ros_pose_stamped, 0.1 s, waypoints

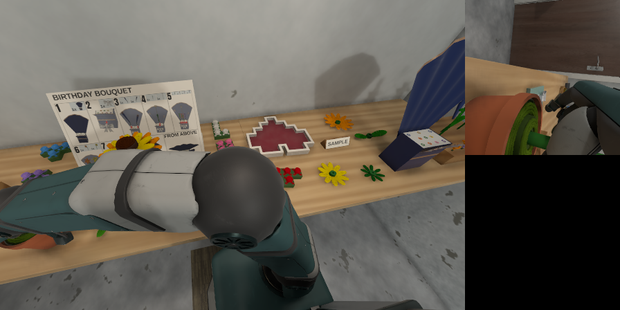R 258 632 98, 63 34 -70, -47 88 0, 72, tips 15 -13 123, 15 106 124, 6 43 74. Base. Head -12 49. Camera 17 158 507, 65 -13 -75, -20 -98 0
pose: {position: {x: 0.2583, y: 0.6322, z: 0.0983}, orientation: {x: -0.224, y: 0.893, z: 0.094, w: 0.378}}
gripper: {position: 0.0720}
thumb: {thumb_x: 0.0151, thumb_y: -0.0125, thumb_z: 0.1228}
index: {index_x: 0.0152, index_y: 0.1056, index_z: 0.1237}
middle: {middle_x: 0.0062, middle_y: 0.0433, middle_z: 0.0737}
base: {forward: 0.0000, left: 0.0000, turn_left: 0.000}
head: {pan: -0.201, tilt: 0.849}

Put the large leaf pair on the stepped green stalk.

pose: {position: {x: 0.2583, y: 0.6318, z: 0.1007}, orientation: {x: -0.218, y: 0.894, z: 0.093, w: 0.379}}
gripper: {position: 0.0679}
thumb: {thumb_x: 0.0152, thumb_y: -0.0050, thumb_z: 0.1240}
index: {index_x: 0.0152, index_y: 0.1010, index_z: 0.1248}
middle: {middle_x: 0.0062, middle_y: 0.0433, middle_z: 0.0736}
base: {forward: 0.0007, left: 0.0000, turn_left: 0.000}
